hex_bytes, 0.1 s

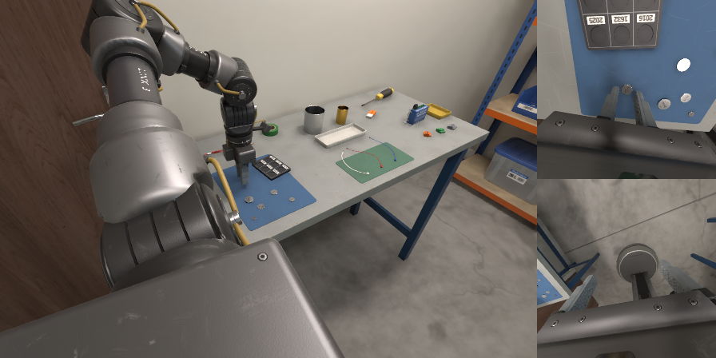R 352 250 118, 0 100 0, 40 0 -91, 110. L -75 521 625, 0 100 0, 40 0 -92, 27. Camera 545, 0 65 76, 100 0 0

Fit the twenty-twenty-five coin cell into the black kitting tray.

80080080080080080000080680281C800800800C12
